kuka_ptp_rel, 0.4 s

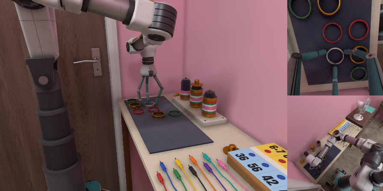R joints 74 5 -107 97 71 -75 -47, 451 137 23, 0 -1 -100, -81 59 0, 62, tips 0 -37 199, 32 19 199, -32 19 199. Torso joints 428. Base. Camera 170 -869 416, 23 92 -32, 97 -25 -4

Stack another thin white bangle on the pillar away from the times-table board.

PTP_REL {A1 -0.14, A2 0.09, A3 -0.05, A4 -0.03, A5 -0.14, A6 0.07, A7 -0.06}
GRIP(59.1)
SET_thumb({thumb_x 0.0, thumb_y 2.1, thumb_z 0.0})
SET_index({index_x -1.8, index_y -0.5, index_z -0.1})
SET_middle({middle_x 2.6, middle_y -1.2, middle_z -0.2})
